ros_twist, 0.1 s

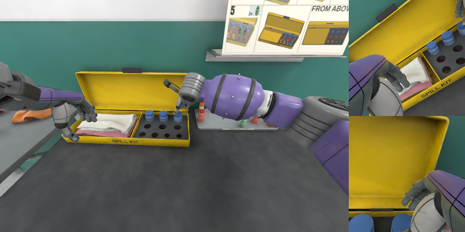R 661 -20 95, 18 35 -92, 90 -43 2, 46, tips 15 16 125, 24 77 125, 7 77 126, -10 40 66. L 434 253 192, 0 0 -100, -100 1 0, 60, tips 15 -9 124, 21 -84 125, 4 -84 125, -13 -85 121. Base. Head 0 38. Camera 196 0 416, 79 0 -62, 0 -100 0

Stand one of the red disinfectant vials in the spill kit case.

right_twist: {linear: {x: -0.073, y: -0.074, z: 0.034}, angular: {x: -0.30, y: 0.13, z: 0.31}}
right_gripper: {position: 0.041}
right_thumb: {thumb_x: 0.000, thumb_y: 0.036, thumb_z: -0.005}
right_index: {index_x: -0.010, index_y: -0.021, index_z: 0.000}
right_middle: {middle_x: 0.000, middle_y: -0.020, middle_z: -0.005}
right_ring: {ring_x: 0.000, ring_y: 0.000, ring_z: 0.000}
left_twist: {linear: {x: 0.000, y: 0.000, z: 0.000}, angular: {x: 0.00, y: 0.00, z: 0.00}}
left_gripper: {position: 0.060}
left_thumb: {thumb_x: 0.000, thumb_y: 0.000, thumb_z: 0.000}
left_index: {index_x: 0.000, index_y: 0.000, index_z: 0.000}
left_middle: {middle_x: 0.000, middle_y: 0.000, middle_z: 0.000}
left_ring: {ring_x: 0.000, ring_y: 0.000, ring_z: 0.000}
cmd_vel: {linear: {x: 0.000, y: 0.000}, angular: {z: 0.00}}
head: {pan: 0.00, tilt: 0.00}
